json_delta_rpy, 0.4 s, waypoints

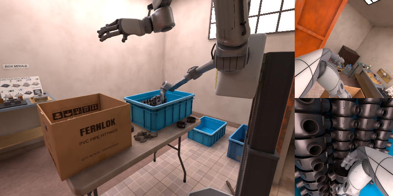R 741 -393 157, 65 67 -35, -48 2 -87, 51, tips 13 17 134, 25 84 135, 7 85 135, -11 43 71. L 538 377 706, 92 -14 -37, -19 -98 -9, 104, tips 9 10 133, 25 -112 135, 7 -113 135, -11 -113 131. Base. Camera 60 908 612, 48 -84 -26, -87 -50 -1

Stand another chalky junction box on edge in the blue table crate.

{"right": {"position": {"x": -10.8, "y": -27.9, "z": 30.3}, "rotation": {"roll": 0.2, "pitch": 1.1, "yaw": -1.0}, "thumb": {"thumb_x": -0.2, "thumb_y": 0.5, "thumb_z": 0.0}, "index": {"index_x": -0.2, "index_y": -0.1, "index_z": 0.0}, "middle": {"middle_x": 0.0, "middle_y": 0.1, "middle_z": 0.0}, "ring": {"ring_x": 0.0, "ring_y": 0.0, "ring_z": -0.7}}, "left": {"position": {"x": -0.1, "y": -0.4, "z": 0.2}}, "base": {"forward": 0.1, "left": -0.1, "turn_left": 0.0}}
